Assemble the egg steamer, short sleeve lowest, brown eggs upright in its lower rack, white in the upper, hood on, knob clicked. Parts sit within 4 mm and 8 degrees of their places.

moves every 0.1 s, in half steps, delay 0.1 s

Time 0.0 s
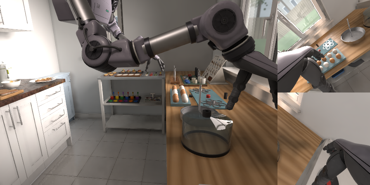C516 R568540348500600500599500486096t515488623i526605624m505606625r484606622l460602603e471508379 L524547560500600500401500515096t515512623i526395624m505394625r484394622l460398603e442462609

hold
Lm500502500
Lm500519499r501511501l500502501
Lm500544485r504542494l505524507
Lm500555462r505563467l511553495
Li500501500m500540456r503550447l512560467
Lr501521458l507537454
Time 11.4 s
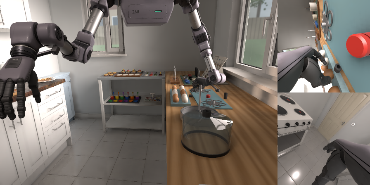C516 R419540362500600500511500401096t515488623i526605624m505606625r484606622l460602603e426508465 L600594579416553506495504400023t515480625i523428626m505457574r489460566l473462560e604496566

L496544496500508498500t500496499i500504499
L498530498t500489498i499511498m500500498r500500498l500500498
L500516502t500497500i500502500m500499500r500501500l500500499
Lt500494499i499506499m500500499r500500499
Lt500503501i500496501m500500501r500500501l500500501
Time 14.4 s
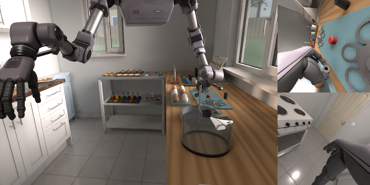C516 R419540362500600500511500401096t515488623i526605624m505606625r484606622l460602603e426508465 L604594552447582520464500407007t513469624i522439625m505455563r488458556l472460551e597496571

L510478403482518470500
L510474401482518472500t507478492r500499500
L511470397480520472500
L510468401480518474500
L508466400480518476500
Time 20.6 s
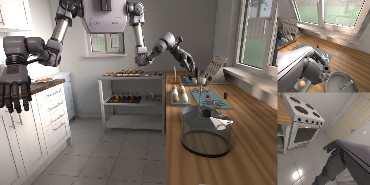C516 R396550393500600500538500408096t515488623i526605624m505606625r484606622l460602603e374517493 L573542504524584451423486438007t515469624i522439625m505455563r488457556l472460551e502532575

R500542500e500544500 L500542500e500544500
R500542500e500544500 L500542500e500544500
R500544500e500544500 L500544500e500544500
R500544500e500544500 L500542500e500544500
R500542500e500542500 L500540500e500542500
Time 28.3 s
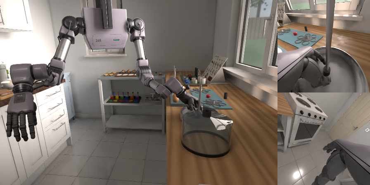C516 R396573393500600500538500408096t515488623i526605624m505606625r484606622l460602603e374541493 L578598479525585453422489438023t515480624i523427625m505457574r489459566l473462559e504552555

L490454541500500498500
L503460556
L520470570
L544484578500500498500
L563492582
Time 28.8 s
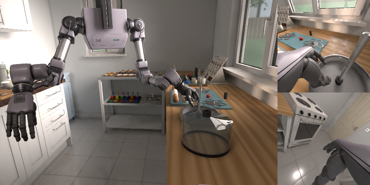C516 R396573393500600500538500408096t515488623i526605624m505606625r484606622l460602603e374541493 L582590495526584453422490438023t515480624i523427625m505457574r489459566l473462559e505555570

L573498581500500498500
R500500500 L578500579500500498500
L582500577500500496500
L582500575498500496500
L582498573
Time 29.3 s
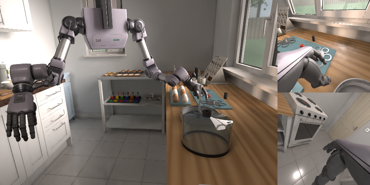C516 R396573393500600500538500408096t515488623i526605624m505606625r484606622l460602603e374541493 L604589517529583452422491438023t515480624i523427625m505457574r489459566l473462559e524551591

L580498573498500498500
L574498569
L569502564498500498500
L548508544
L528512526500498498500
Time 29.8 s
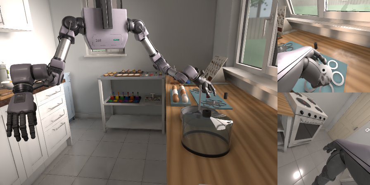C516 R396573393500600500538500408096t515488623i526605624m505606625r484606622l460602603e374541493 L621590532530582451422491438023t515480624i523427625m505457574r489459566l473462559e539540606

hold
L502502504
hold
hold
L500510500
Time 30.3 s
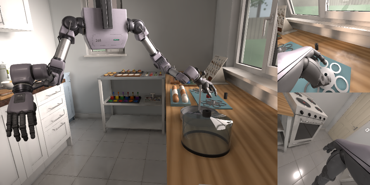C516 R396573393500600500538500408096t515488623i526605624m505606625r484606622l460602603e374541493 L622591533530582452422492438023t515480624i523427625m505457574r489459566l473462559e540539607

L500522500
L498534500
L498538500t500498500i500501500
L500534500t500495500i500504500
L500524500t500492499i499507499m500500499
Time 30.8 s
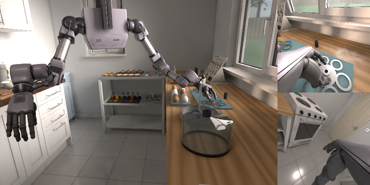C516 R396573393500600500538500408096t515488623i526605624m505606625r484606622l460602603e374541493 L622599533530582452422492438021t515478624i523429625m505457574r489459566l473462559e536542603

L500512500t500499500i500500501m500500501
Lt500500501i500500501
L500500500t500491498i499509498m500500499r500500499l500500499
Lt500499500i500503500m500499500r500501500l500500501
Lt500498500i500503500
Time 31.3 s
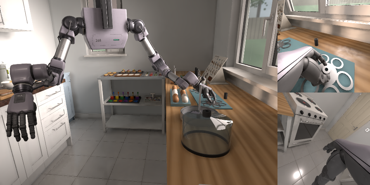C516 R396573393500600500538500408096t515488623i526605624m505606625r484606622l460602603e374541493 L622600533531582452422492438012t515472624i522435625m505456574r489460565l473462559e536543602

Lt501497499i500504499l500500501
Lt502483495i499516494m500500497r500499498l500500498
Lt503473490i498526489r500500497
L500500500t503471489i498527488m500500497r500500497l500500497
Lm500500497r500500497
Lm500500497r500500497l500500498
Lm500500497r500500497l500500498
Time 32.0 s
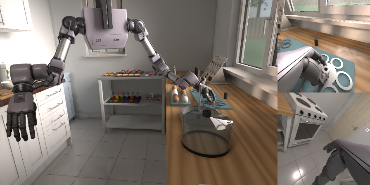C516 R396573393500600500538500408096t515488623i526605624m505606625r484606622l460602603e374541493 L622600533530582451422492438007t513469623i522437625m505456570r489460562l473462557e536543602

Lm500500497r500499497l500500498
hold
L500498500t506473489i498527487m500500497r500499498l500499498
L500484500
L498464500500502500500m500500497r500499498l500499498
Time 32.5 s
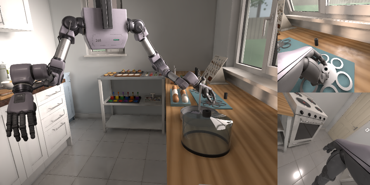C516 R396573393500600500538500408096t515488623i526605624m505606625r484606622l460602603e374541493 L622599533530582451422492438007t513469623i522437625m505456565r488459557l473461553e536543603

L495436492500504500500
L486414479498508500500
L475406462498510500500m500499499r500499499l500499498
L466408451500510500500
L459414442500510500500
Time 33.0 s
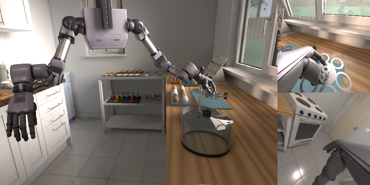C516 R396573393500600500538500408096t515488623i526605624m505606625r484606622l460602603e374541493 L616578527527582449418492443007t513469623i522437625m505455563r488457556l472460551e542537608

L455420438500510500500
L453424434500512500500
L452428432498512500500
L450432429498510500500t508473489
L448436427500510500500
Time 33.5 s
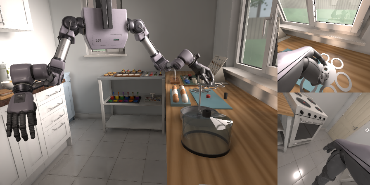C516 R396573393500600500538500408096t515488623i526605624m505606625r484606622l460602603e374541493 L604559510522581446413492451008t513469623i522437625m505455562r488457555l472460551e538543594

L444438423500512500500
L444442425500512500500
L442446425500512500500
L441450421500512500500
L444464425500512502500
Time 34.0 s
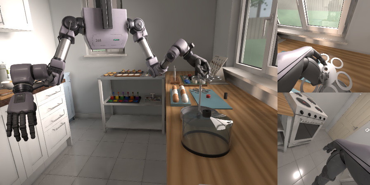C516 R396573393500600500538500408096t515488623i526605624m505606625r484606622l460602603e374541493 L589544490517582445408492461008t514469623i522437625m505455562r488457555l472460551e524550565

L450482431500512502500
L462508451500510500500
L475528468500508500500
L489540485500506500500
L498538496
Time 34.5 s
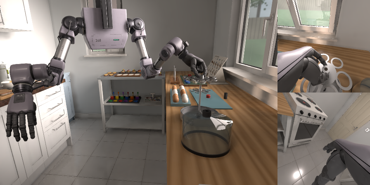C516 R396573393500600500538500408096t515488623i526605624m505606625r484606622l460602603e374541493 L580547478512582444406492468008t514469623i522437625m505455562r488457555l472460551e512550555

L500524500
hold
hold
hold
hold
hold
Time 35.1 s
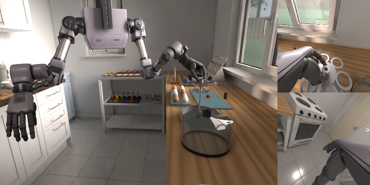C516 R396573393500600500538500408096t515488623i526605624m505606625r484606622l460602603e374541493 L580550478511582444405492469008t514469623i522437625m505455562r488457555l472460551e512551556

L502502500t508473489
L502506500500500502500
L502510502500500504500
L500512502500500504500
L500512500
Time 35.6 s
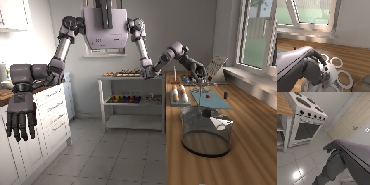C516 R396573393500600500538500408096t515488623i526605624m505606625r484606622l460602603e374541493 L580551478510582443406490469008t516469624i522437625m505455562r488457555l472460551e512551557

L500510500
L500510500
L500510500
hold
hold
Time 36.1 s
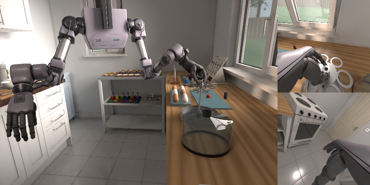C516 R396573393500600500538500408096t515488623i526605624m505606625r484606622l460602603e374541493 L580554478510582443406489469008t516469624i522437625m505455562r488457555l472460551e512551558

hold
hold
L500514500
L500534500
L500560502
L500576500
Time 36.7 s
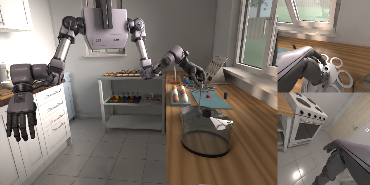C516 R396573393500600500538500408096t515488623i526605624m505606625r484606622l460602603e374541493 L580559478510582443406489469008t516469624i522437625m505455562r488457555l472460551e511552561

L500588500
L500588500t505472489
L500590502
L500586500
L500574500
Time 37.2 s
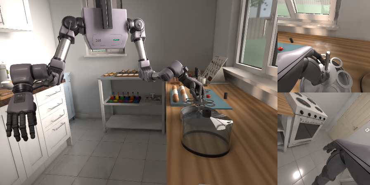C516 R396573393500600500538500408096t515488623i526605624m505606625r484606622l460602603e374541493 L580582478509582444406489469008t516469624i522437625m505455562r488457555l472460551e507554566

L500558500
L500540500
L500526500t503479493i498521492
L500514500t501493498i499507498
Lt501500500i500499500
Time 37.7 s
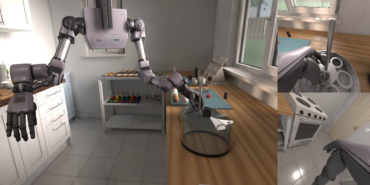C516 R396573393500600500538500408096t515488623i526605624m505606625r484606622l460602603e374541493 L580594478509582443406489469009t515470624i522437625m505455562r488457555l472460551e507554566

Lt501501500
Li500499500
Lt500501500
Lt500502500i500498500
Lt501508500i501493500m500501503r500501503l500501503
